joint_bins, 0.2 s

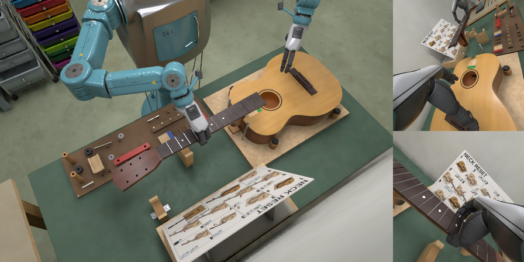R joints 100 40 -84 101 62 -80 62, 571 -168 254, 0 0 -100, 100 1 0, 44, tips 15 17 125, 24 76 125, 6 76 125. L joints 80 76 -63 113 96 -65 -9, 461 303 229, 0 0 -100, -71 71 0, 96, tips 15 12 123, 21 -106 124, 4 -106 125. Torso joints 319. Base. Camera 919 -389 1089, -38 24 -89, 52 85 0

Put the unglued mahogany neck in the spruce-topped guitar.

128 122 129 139 125 119 143 77 128 128 128 128 128 128 128 128 128 128 128 128 128 128 128 128 255 128 128 128 128 128 128 128 128 128 128 128 128 128
